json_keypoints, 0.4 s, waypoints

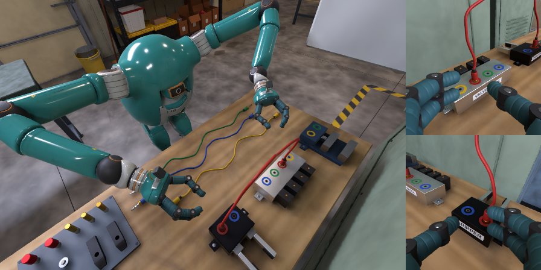R 622 -282 116, 79 50 -35, 57 -81 14, 32, tips 0 -25 145, 12 24 147, -12 24 147. L 610 92 127, 77 -59 -24, -62 -77 -14, 32, tips 0 25 146, 12 -24 147, -12 -24 147. Base. Camera 787 -375 586, -52 42 -75, 68 73 -6
{"right": {"points": [526.7, -342.4, 157.4, 606.6, -260.9, 112.1, 636.7, -303.2, 119.5], "thumb": [0.0, -25.5, 145.3], "index": [11.5, 24.1, 146.6], "middle": [-11.5, 24.0, 146.7]}, "left": {"points": [517.3, 162.2, 156.0, 593.9, 72.0, 123.6, 626.4, 111.8, 130.8], "thumb": [0.0, 25.2, 145.7], "index": [11.5, -23.7, 146.7], "middle": [-11.5, -23.9, 146.7]}, "base": [0.0, 0.0, 0.000]}

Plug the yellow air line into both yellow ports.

{"right": {"points": [528.0, -355.3, 207.9, 573.3, -272.4, 129.3, 614.2, -304.6, 136.6], "thumb": [0.0, -25.6, 145.3], "index": [11.5, 24.5, 146.7], "middle": [-11.5, 24.2, 146.2]}, "left": {"points": [533.4, 229.3, 188.7, 567.7, 128.9, 127.0, 613.1, 152.8, 135.3], "thumb": [0.0, 25.4, 145.7], "index": [11.5, -24.1, 146.8], "middle": [-11.5, -23.8, 147.0]}, "base": [0.1, -0.1, 0.000]}
